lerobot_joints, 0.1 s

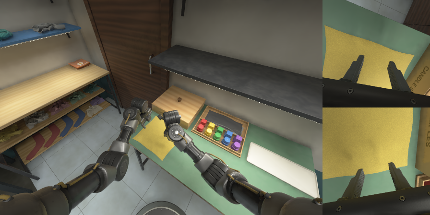R joints 28 -2 -43 85 31 -107 -50, 537 -66 848, 15 -8 -99, 86 -48 17, 53. L joints 34 -10 -7 69 -14 -95 -95, 629 100 848, 14 -8 -99, 86 -48 17, 52. Torso joints 818. Base. Head 0 46. Camera 131 0 1515, 70 0 -72, 0 -100 0
{"right_j1.pos": 28.4, "right_j2.pos": -2.2, "right_j3.pos": -43.1, "right_j4.pos": 85.2, "right_j5.pos": 30.9, "right_j6.pos": -106.6, "right_j7.pos": -49.7, "right_grip.pos": 48, "left_j1.pos": 33.5, "left_j2.pos": -9.8, "left_j3.pos": -7.0, "left_j4.pos": 69.1, "left_j5.pos": -13.7, "left_j6.pos": -94.6, "left_j7.pos": -94.9, "left_grip.pos": 47, "t1.pos": 817.8, "forward.pos": 0.0, "left.pos": 0.0, "turn_left.pos": 0.0, "pan.pos": 0.0, "tilt.pos": 45.9}

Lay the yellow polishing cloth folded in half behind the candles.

{"right_j1.pos": 27.1, "right_j2.pos": -3.8, "right_j3.pos": -41.5, "right_j4.pos": 83.5, "right_j5.pos": 32.3, "right_j6.pos": -107.4, "right_j7.pos": -48.1, "right_grip.pos": 48, "left_j1.pos": 35.9, "left_j2.pos": -9.8, "left_j3.pos": -7.5, "left_j4.pos": 62.9, "left_j5.pos": -15.1, "left_j6.pos": -94.6, "left_j7.pos": -96.9, "left_grip.pos": 47, "t1.pos": 817.8, "forward.pos": -0.2, "left.pos": 0.0, "turn_left.pos": 0.0, "pan.pos": 0.0, "tilt.pos": 45.9}
